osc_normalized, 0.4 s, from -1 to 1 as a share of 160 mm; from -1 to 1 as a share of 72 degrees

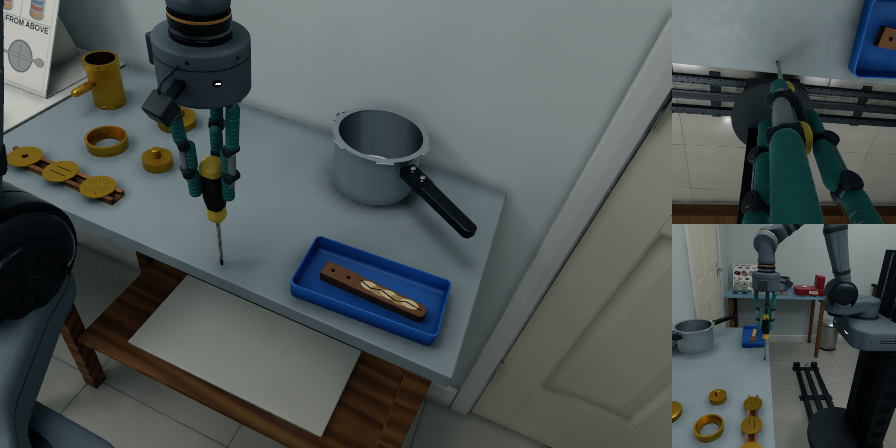R 477 70 166, 0 0 -100, 77 -64 0, 33. Base. Camera 66 -242 592, 68 23 -69, 41 -91 10

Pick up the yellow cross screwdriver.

[0.035, -0.052, 0.186, -0.005, -0.005, 0.035, 1.00, 0.000, 0.000, 0.000]
